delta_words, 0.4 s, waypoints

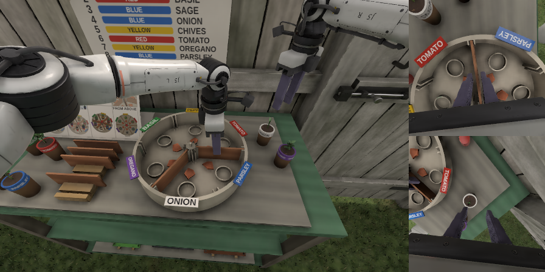R 261 324 468, 0 100 0, 82 0 57, 49. L 42 432 361, 9 100 0, -7 1 -100, 22. Base. Head -5 46. Camera 523, 0 72 69, 100 0 0

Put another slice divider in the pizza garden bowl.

R right 0 L left 32 up 52 near 3 tipaway 0
